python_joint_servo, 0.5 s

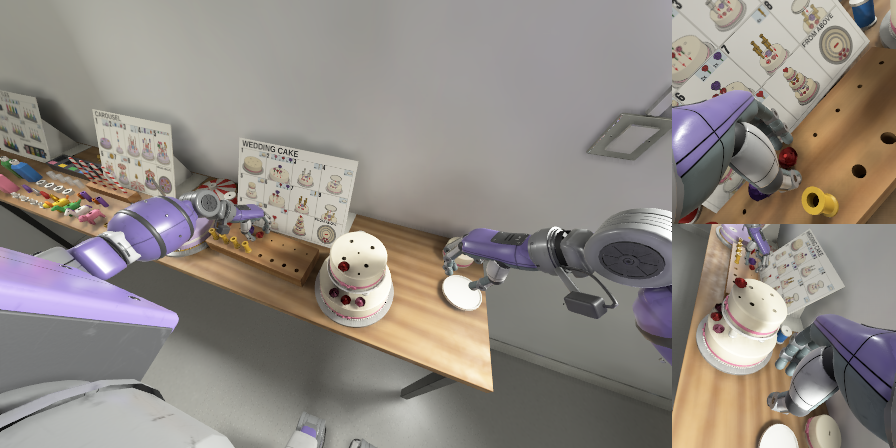R joints 49 55 -41 124 72 -69 -7, 386 -131 245, 0 1 -100, 50 86 0, 30, tips 15 24 125, 23 69 125, 6 70 125, -10 40 66. L joints 26 58 -25 74 81 -42 -33, 455 427 64, 0 0 -100, -93 37 0, 35, tips 15 -22 124, 24 -71 126, 7 -72 126, -10 -40 66. Torso joints 521. Base. Head 20 48. Camera 99 27 635, 63 23 -74, 34 -94 0
right.servo_j([0.855, 0.960, -0.724, 2.156, 1.255, -1.197, -0.120])
right.gripper.move(0.030)
right.move_thumb(0.015, 0.024, 0.125)
right.move_index(0.023, 0.069, 0.125)
right.move_middle(0.006, 0.070, 0.125)
right.move_ring(-0.010, 0.040, 0.066)
left.servo_j([0.448, 1.004, -0.431, 1.293, 1.416, -0.727, -0.584])
left.gripper.move(0.035)
left.move_thumb(0.015, -0.022, 0.124)
left.move_index(0.024, -0.071, 0.126)
left.move_middle(0.007, -0.072, 0.126)
left.move_ring(-0.010, -0.040, 0.066)
torso.move(0.521)
base.move(0.000, 0.000, 0.000)
head.move(0.351, 0.839)

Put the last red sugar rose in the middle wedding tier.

left.servo_j([0.447, 1.002, -0.432, 1.292, 1.412, -0.723, -0.584])
left.gripper.move(0.023)
left.move_thumb(0.015, -0.027, 0.124)
left.move_index(0.024, -0.065, 0.126)
left.move_middle(0.007, -0.066, 0.126)
left.move_ring(-0.010, -0.040, 0.065)
